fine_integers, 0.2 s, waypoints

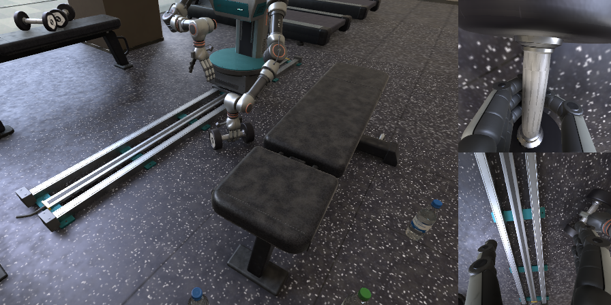R 521 105 332, 0 0 -100, 0 100 0, 126, tips 0 -75 145, 23 74 147, 0 74 147, -23 74 147. L 565 364 37, 0 0 -100, -51 -86 0, 0, tips 0 7 141, 23 0 143, 0 -5 145, -23 0 143. Base. Camera 1547 1081 935, -62 -46 -63, -61 79 2
52116,10516,33212,-3,-31410,10,12610,0,-7529,14510,2303,7361,14675,0,7361,14675,-2303,7361,14675,56540,36406,3715,-30287,8255,-16,0,0,663,14130,2303,34,14283,0,-531,14537,-2303,36,14282,0,0,0

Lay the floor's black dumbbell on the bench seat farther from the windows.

52095,10504,33264,-3,-31419,0,12610,0,-7528,14510,2303,7360,14675,0,7360,14675,-2303,7360,14675,56611,36476,5215,-30297,8240,-43,0,0,-1350,13020,2303,733,13957,0,855,13911,-2303,737,13954,0,-1,1
